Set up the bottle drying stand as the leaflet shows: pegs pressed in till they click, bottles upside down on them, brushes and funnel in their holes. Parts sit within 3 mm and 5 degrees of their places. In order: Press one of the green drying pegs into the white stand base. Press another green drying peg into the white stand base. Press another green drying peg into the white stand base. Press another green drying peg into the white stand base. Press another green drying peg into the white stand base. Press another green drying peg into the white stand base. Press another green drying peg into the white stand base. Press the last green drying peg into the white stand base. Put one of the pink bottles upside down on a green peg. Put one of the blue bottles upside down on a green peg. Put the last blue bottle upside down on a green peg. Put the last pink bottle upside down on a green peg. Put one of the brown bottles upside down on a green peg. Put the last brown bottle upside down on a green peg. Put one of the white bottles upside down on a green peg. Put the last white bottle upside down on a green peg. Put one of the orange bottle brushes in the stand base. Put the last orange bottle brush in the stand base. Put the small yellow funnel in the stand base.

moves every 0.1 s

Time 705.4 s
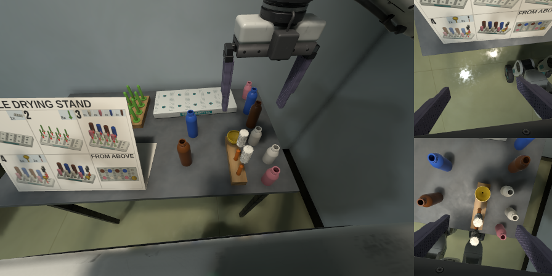C553 R527560322500600500600500508128e594521301 L383556264500600500600500508128e378499190 E495553

hold
R500497500 L500497500
R500490500e500490500 L500490500e500491500
R500482500e500482500 L500482500e500482500
R500478500e500479500 L500478500e500478500
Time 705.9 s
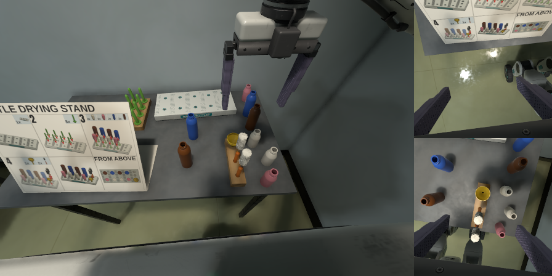C553 R527559322500600500600500508128e594521301 L383555264500600500600500508128e378500190 E495553

R500480500e500480500 L500480500e500479500
R500485500e501483500 L500485500e500482500
R500493500e501491500 L500493500e500490500
hold
hold
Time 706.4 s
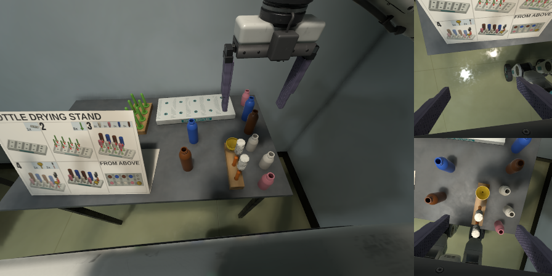C553 R527560322500600500600500508128e594521301 L383556264500600500600500508128e378498190 E495553

hold
hold
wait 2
L501501500500499499500
L502504501501498497500e495509499
L503506502502498496500e492516500
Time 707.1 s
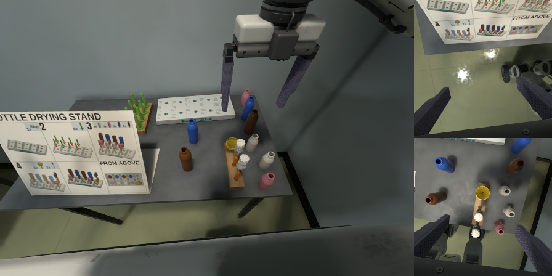C553 R527560322500600500600500508128e594521301 L384557265503600501599497510128e377500190 E495553

L504508503502498495500e491519501
L507510504501497494500e490521501
L509510506501497493500e488524505
L511511508501498492500e487527508
L513512510501498492500e487528512
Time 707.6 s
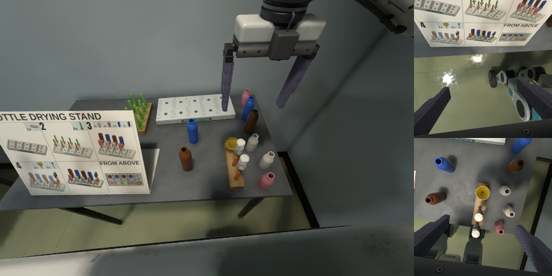C553 R527560322500600500600500508128e594521301 L389563268516599504598483514128e371513192 E495553

L515511512501499492500e487530515
L518509514500500493500e487528520
L520508516500501494500e488526525
L521506517499502496500e489521529
L521503518499503498500e490516532
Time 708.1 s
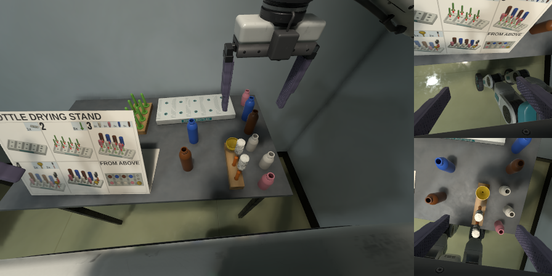C553 R527560322500600500600500508128e594521301 L399567276527596503595473513128e365527204 E495553

L520501517499503499500e492512534
L519498516499503501500e494507534
L517496516499503503500
L515495515499503505500
Re500500499 L513493513499502506500e500492531
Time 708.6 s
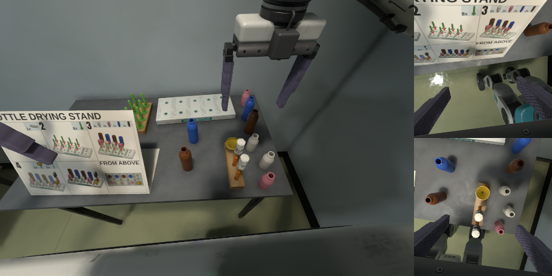C553 R527560322500600500600500508128e594521301 L409565285521598499597479508128e362530223 E495553

Re499500500 L510492511499502507500e502486527
L508491509500501508500e503484522
L505491508501500508500e504485519
L503491507501500508500e504486517
L501492506500500507500e504487514
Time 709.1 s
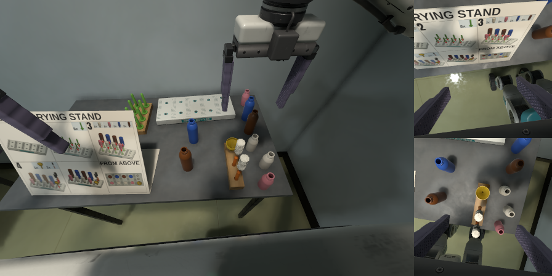C553 R527560322500600500600500508128e594521301 L412561290506600499600494507128e364523235 E495553

L501494504500500506500e504487510
L500495503501499504500
L500496502501500503500
hold
hold
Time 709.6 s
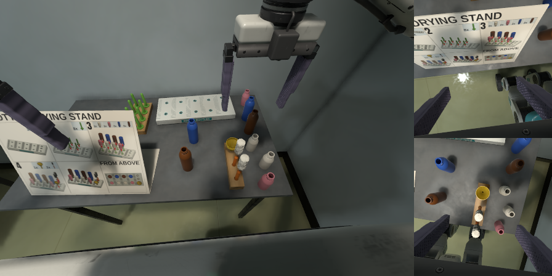C553 R527560322500600500600500508128e594521301 L412559291500600500600500508128e365518239 E495553

hold
B500500504
B500500517
B500500535
L498500499500499500500 B500500550
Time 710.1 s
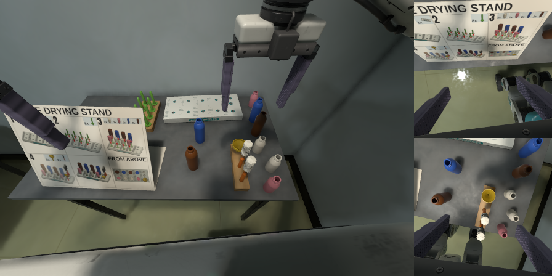C553 R527560322500600500600500508128e595521299 L412559291500600500600500508128e365518242 E495553

R498500500 B500500556
B500500553
B500500542
B500500525
B503500508
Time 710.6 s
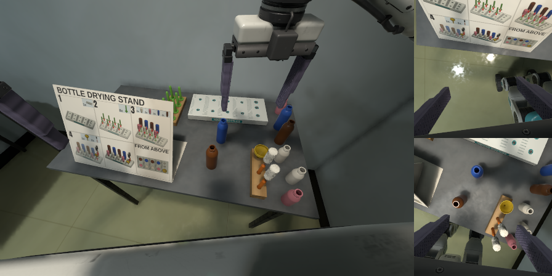C553 R527560322500600500600500508128e594521301 L412559291500600500600500508128e365518239 E495553

R502500500 L502500501 B515500499
B531500498
B543500500
B549500500
B547500500
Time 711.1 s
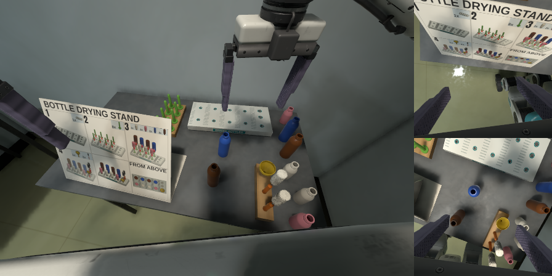C553 R527560322500600500600500508128e594521298 L412559291500600500600500508128e365518236 E495553

B538500500
B522500501
B507500498
B499500488
B498500473
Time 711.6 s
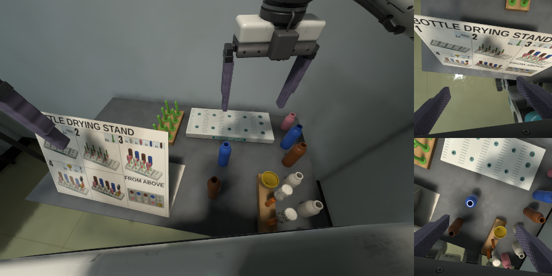C553 R527560322500600500600500508128e593521303 L412559291500600500600500508128e365518238 E495553

R501500501 L501500502500501500500 B499500458
B500500445
R501500500 B500500437
R501500499 B500500432
B501500432
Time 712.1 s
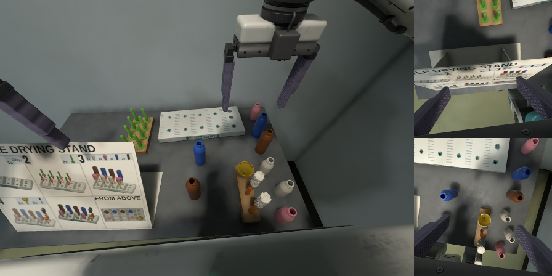C553 R528560322500600500600500508128e592521304 L412559291500600500600500507128e364518236 E495553

B501500435
R500500500 B500500442
B500500453
B500500467
B500500483
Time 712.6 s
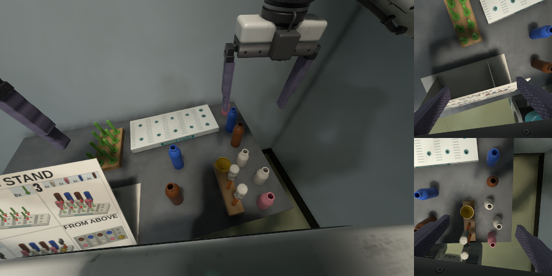C553 R528560322500600500600500508128e594521302 L412559291500600500600500508128e365518238 E495553

R498500501
L499500499
hold
hold
hold
E508497
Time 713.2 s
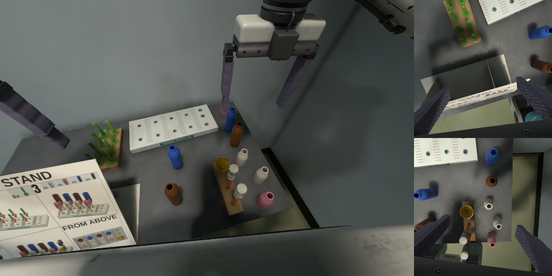C553 R527560322500600500600500508128e594521301 L412559291500600500600500507128e365518239 E495553

E532488
E561478
E582470
E583469
E563477
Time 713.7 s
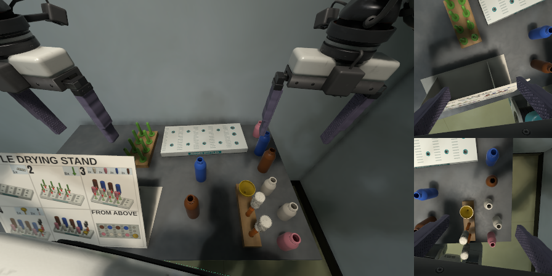C547 R553562308500600500597500477128e610523268 L434561313500600500597500477128e373520278 E513547

hold
hold
hold
hold
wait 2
L500501501
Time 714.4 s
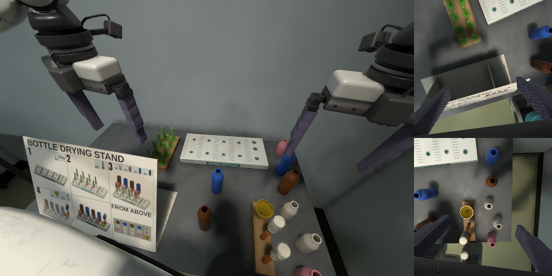C544 R562563300500600500594500465128e614524253 L444562320500600500594500465128e380521292 E520544

L501503504499503501500
L504507510499506502500
L507512519498511503500
L510515525497515505500
L512517529497516505500
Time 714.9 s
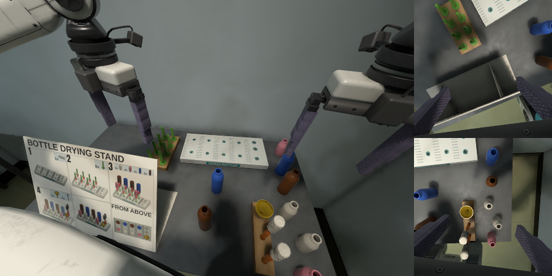C544 R562563300500600500594500465128e614524253 L447566328495600497587503451128e386520299 E520544

L513517531497517505460
L512517531497517505460
L513517531497517505460e529496521
L513517531498517505500
L513517532498517505460
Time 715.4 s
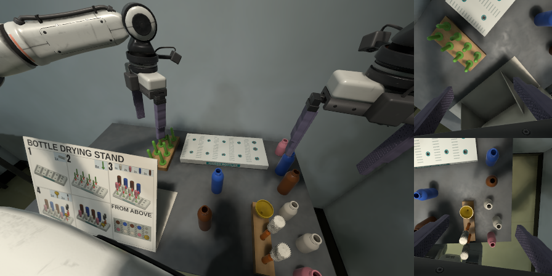C544 R562563300500600500594500465128e614524253 L454576345483598493566506425105e401518311 E520544

L513518531498517505460
L512518531498517505460
L512518531498517505463
L512519531498517505500
L511520531499517506500e534505510
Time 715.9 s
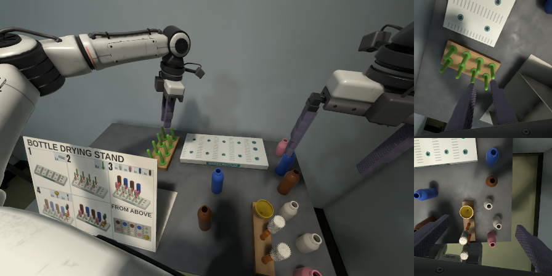C544 R562563300500600500594500465128e614524253 L461586362471596494538506408029e421522320 E520544

L510521531499518506500e534506508
L509521530498518505500
L508522529498517505500
L507524528499517505500
L505526526499517505500
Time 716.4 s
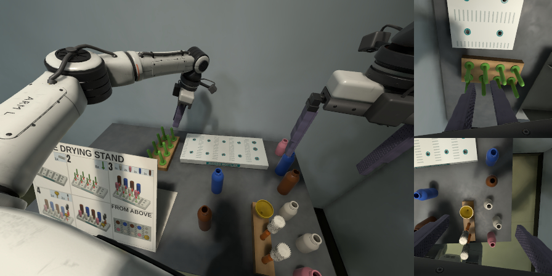C544 R562563300500600500594500465128e614524253 L466599378461592501505503400029e440528324 E520544

L501526522498517505500
L498525518498516505500
L496519511500510503500
L495512505
L497505501
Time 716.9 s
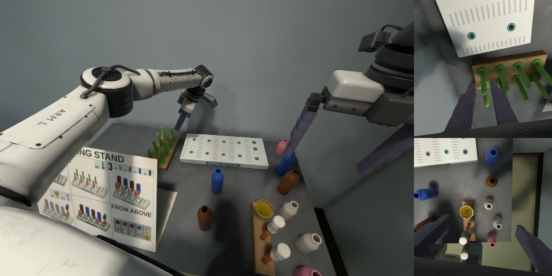C544 R562563300500600500594500465128e614524253 L465610385455589507484500401029e448536324 E520544

L499502500
hold
hold
L497505501
L494512501
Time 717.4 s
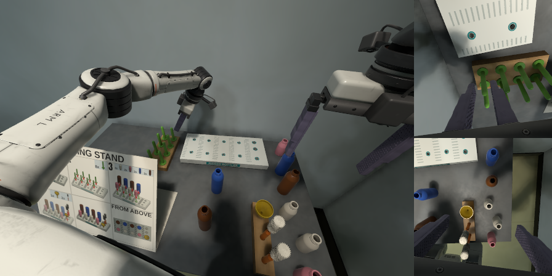C544 R562563300500600500594500465128e614524253 L464612386455589508484500401029e447536324 E520544

L488523502
L483533503e497514501
L483535503
L486530502500500500500
L490520501
